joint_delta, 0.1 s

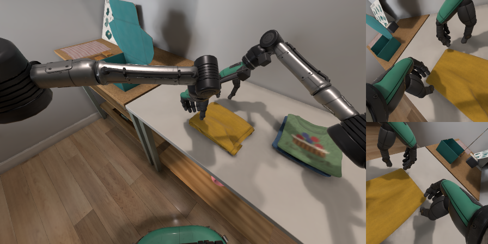R joints 78 39 -49 67 91 -85 -42, 614 -211 84, -15 0 -99, 42 91 -6, 32, tips 15 24 124, 21 70 125, 4 71 125, -12 71 121, -28 73 109. L joints 107 11 -97 96 61 -82 103, 518 -92 82, -4 -13 -99, -98 -20 7, 32, tips 15 -23 124, 21 -70 126, 4 -71 125, -13 -71 122, -27 -73 109. Torso joints 180. Base. Camera 175 -6 422, 66 -5 -75, -6 -100 1

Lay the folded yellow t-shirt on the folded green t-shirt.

R510465486463487496493501t500500500i500500500m501499500r499501500l500501500 L485492498480496489536500t500500500i500500500m500500500r500500500l500500500 B500500500
